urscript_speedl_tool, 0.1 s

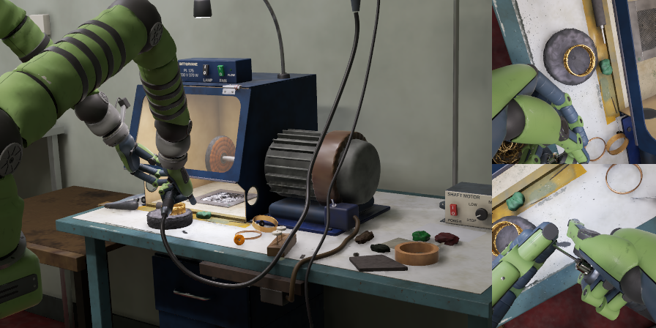R -243 479 1882, -68 64 36, 72 67 17, 0, tips 60 118 89, 23 37 56, 6 35 55. L -189 405 1922, 92 39 -9, 31 -84 -45, 4, tips 12 -26 147, 21 -41 140, 5 -49 147. Camera 565, -1 20 98, 100 4 0

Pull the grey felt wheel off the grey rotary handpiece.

speedl(in_tool([0.000, -0.001, 0.001, 0.00, 0.00, 0.00]), a=5) # right
rq_move(255) # right
set_thumb([0.015, -0.010, 0.004]) # right
set_index([0.000, 0.000, 0.000]) # right
set_middle([0.000, 0.000, 0.000]) # right
speedl(in_tool([0.000, -0.001, -0.001, 0.00, 0.00, 0.00]), a=5) # left
rq_move(254) # left
set_thumb([0.000, 0.000, 0.000]) # left
set_index([0.000, 0.000, 0.000]) # left
set_middle([0.000, 0.000, 0.000]) # left
